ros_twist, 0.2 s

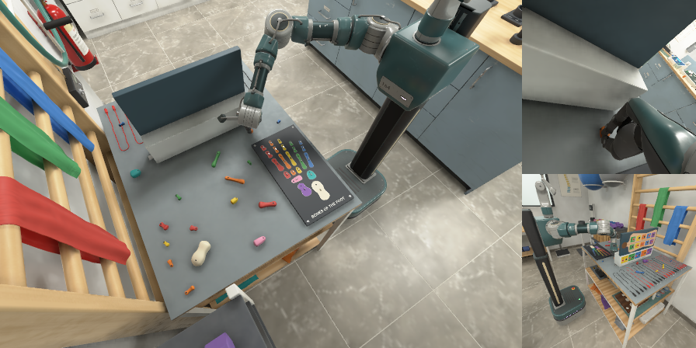R 531 -299 829, 0 1 -100, -57 -82 -1, 0, tips 14 37 123, 19 48 125, 7 44 68, -10 41 60, -21 40 55. Base. Camera 878 309 1692, -26 -41 -88, -82 58 -2

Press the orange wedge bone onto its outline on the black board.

twist: {linear: {x: -0.011, y: -0.003, z: -0.015}, angular: {x: 0.00, y: 0.00, z: 0.00}}
gripper: {position: 0.000}
thumb: {thumb_x: 0.000, thumb_y: 0.000, thumb_z: 0.000}
index: {index_x: 0.000, index_y: 0.000, index_z: 0.000}
middle: {middle_x: 0.000, middle_y: 0.000, middle_z: 0.000}
ring: {ring_x: 0.000, ring_y: 0.000, ring_z: 0.000}
little: {little_x: 0.000, little_y: 0.000, little_z: 0.000}
cmd_vel: {linear: {x: 0.000, y: 0.000}, angular: {z: 0.00}}
